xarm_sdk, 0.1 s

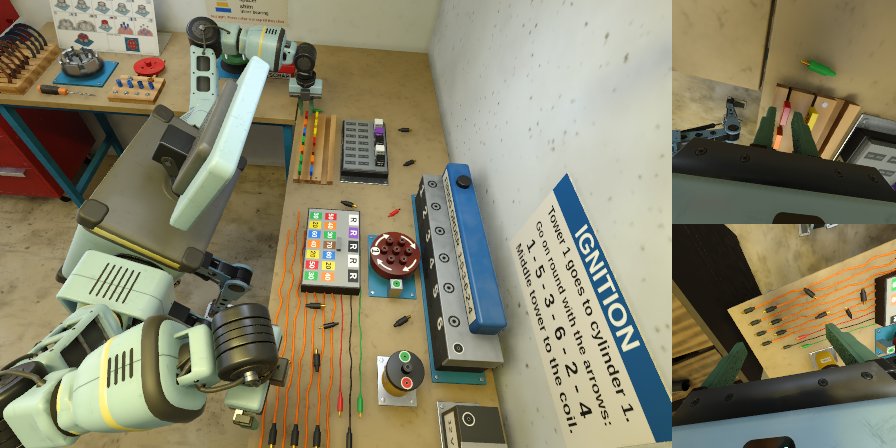R 440 -373 268, 0 0 -100, 0 100 0, 110. L 296 599 50, 1 0 -100, 99 15 1, 23. Base. Camera 543 -495 912, -5 58 -81, 98 17 6
right.set_servo_cartesian([440.4, -372.6, 268.3, 180.0, 0.0, 180.0])
right.set_gripper_position(850)
left.set_servo_cartesian([295.5, 599.3, 49.9, 179.5, -0.2, 98.7])
left.set_gripper_position(175)
base.move(0.0, 0.0, 0.0)

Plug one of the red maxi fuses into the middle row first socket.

right.set_servo_cartesian([440.4, -372.5, 268.3, 180.0, 0.0, 180.0])
left.set_servo_cartesian([295.5, 599.3, 40.9, 179.5, -0.2, 98.7])
